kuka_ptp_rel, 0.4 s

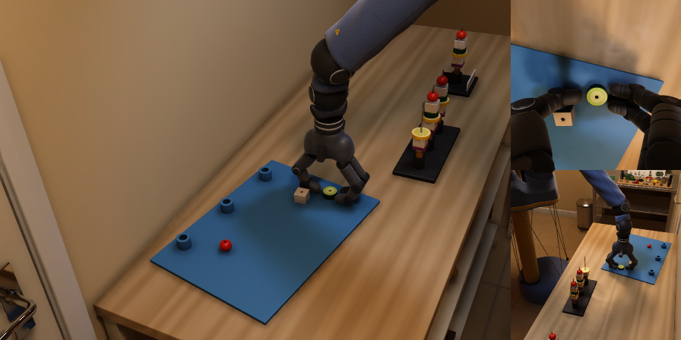R joints -3 122 -54 98 -30 24 -50, 350 -935 11, 1 0 -100, -83 55 -1, 40, tips 0 -32 159, 15 30 160, -15 30 160. Torso joints 672. Base. Camera 545 177 897, -3 -81 -58, -99 9 -8

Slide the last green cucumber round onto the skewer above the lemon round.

GRIP(25.7)
SET_thumb({thumb_x 0.0, thumb_y 4.2, thumb_z 0.0})
SET_index({index_x 0.0, index_y -6.5, index_z -0.1})
SET_middle({middle_x 0.0, middle_y -6.1, middle_z 0.2})
